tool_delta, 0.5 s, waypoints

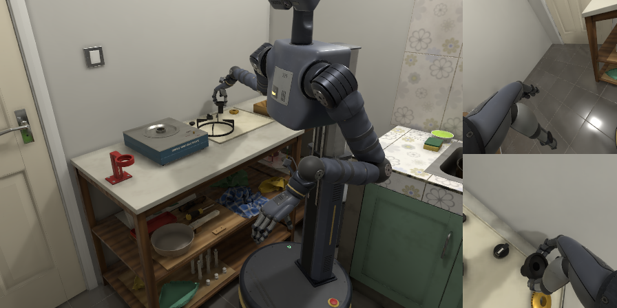R -79 643 2018, -2 100 1, -78 -2 63, 53, tips 15 11 125, 24 79 125, 6 79 125, -9 41 58, -21 40 52. L 111 662 825, 0 100 0, 93 0 36, 96, tips 15 12 123, 21 -106 124, 4 -106 125, -13 -107 122, -28 -104 102. Base. Camera 729, -1 44 90, 100 2 0

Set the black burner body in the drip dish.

R534498410500500500485t501516499i499493499m500492499r499501499l500502498 L499500500500500500500
